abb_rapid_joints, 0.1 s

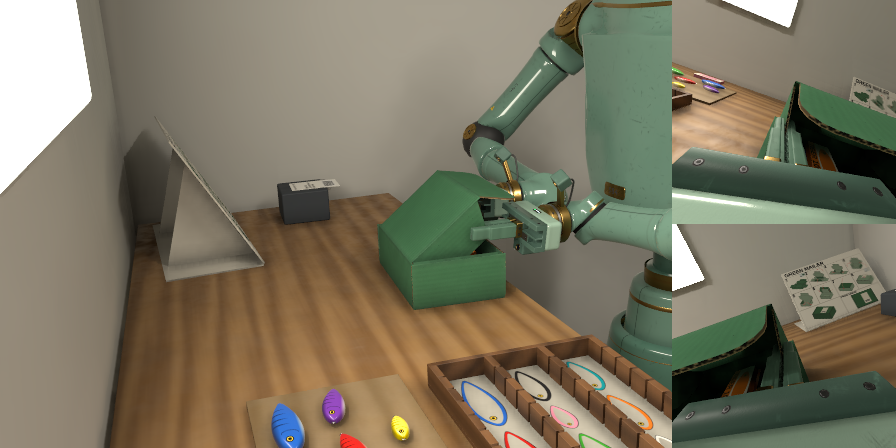R joints 45 26 -97 111 -10 -126 147, 457 -105 112, 99 -16 3, -15 -98 -9, 2. L joints 42 30 -92 112 -23 -107 138, 471 96 113, 100 2 3, 2 -99 11, 2. Torso joints 339. Base. Camera 939 1110 466, -22 -93 -28, -97 25 -7
T_ROB_R: MoveAbsJ [45.4,26.4,-96.7,111.0,-10.5,-125.6,147.3], vmax, fine, tool0;
T_ROB_R: g_MoveTo 2.3;
T_ROB_L: MoveAbsJ [42.5,30.0,-91.6,111.8,-23.1,-106.8,138.0], vmax, fine, tool0;
T_ROB_L: g_MoveTo 2.3;
Set_torso [339.5];
Set_base [0.0,0.0,0.0];

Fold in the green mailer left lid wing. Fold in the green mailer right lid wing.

T_ROB_R: MoveAbsJ [45.8,26.3,-97.2,110.8,-10.6,-125.3,146.9], vmax, fine, tool0;
T_ROB_R: g_MoveTo 0.2;
T_ROB_L: MoveAbsJ [42.7,30.0,-92.0,111.8,-22.8,-106.5,137.4], vmax, fine, tool0;
T_ROB_L: g_MoveTo 0.0;
Set_base [0.0,0.1,0.0];
